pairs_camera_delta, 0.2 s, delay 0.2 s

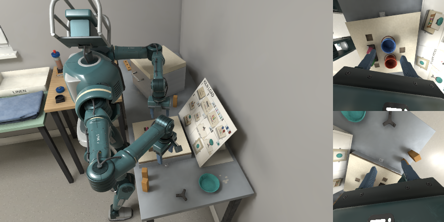R -5 202 1033, 1 73 69, -60 55 -58, 69. L -35 28 1220, 2 72 69, 99 7 -10, 69. Base. Camera 1038, 0 -73 -69

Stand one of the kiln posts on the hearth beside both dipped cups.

R: position x=+0 y=+0 z=+0 | L: position x=+0 y=+0 z=+0 rotation rx=+0.1 ry=+0.0 rz=+0.0 | base forward=-16 left=-5 turn_left=+0.1
